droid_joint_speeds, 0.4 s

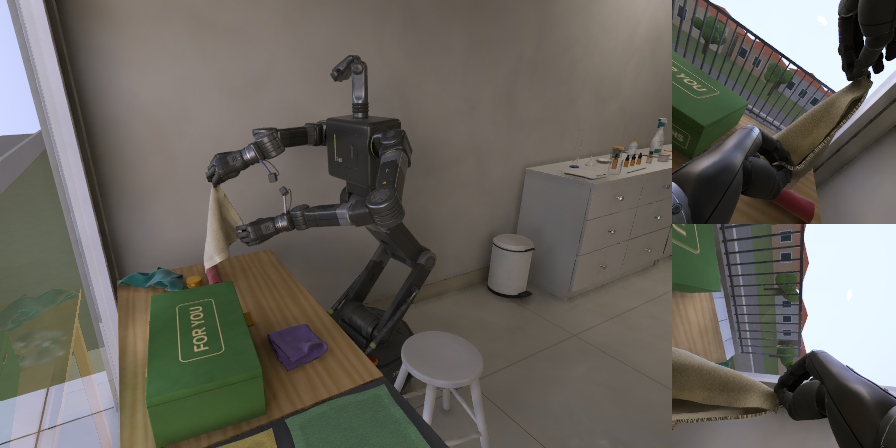R joints 94 -9 -84 63 23 -106 34, 601 10 1094, 21 -74 -64, 98 16 14, 0, tips 15 50 121, 22 54 125, 3 56 126, -13 49 122, -27 51 109. L joints 63 42 -90 105 162 33 -13, 544 28 920, 32 -89 -34, -94 -34 0, 0, tips 15 -45 122, 24 -55 125, 4 -54 123, -12 -51 122, -27 -53 109. Torso joints 297. Base. Camera 1001 1274 1419, -53 -77 -35, -82 57 -1

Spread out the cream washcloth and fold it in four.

[0.00, 0.00, 0.00, 0.00, 0.00, 0.00, 0.00, 1.00, 0.000, 0.000, 0.000, 0.000, 0.000, 0.000, 0.000, 0.000, 0.000, 0.000, 0.000, 0.000, 0.000, 0.000, 0.000, 0.00, 0.00, 0.00, 0.00, 0.00, 0.00, 0.00, 1.00, 0.000, 0.000, 0.000, 0.000, 0.003, 0.000, 0.000, 0.000, 0.000, 0.000, 0.003, 0.000, 0.000, 0.002, 0.000, 0.000, 0.000, 0.000, 0.000]
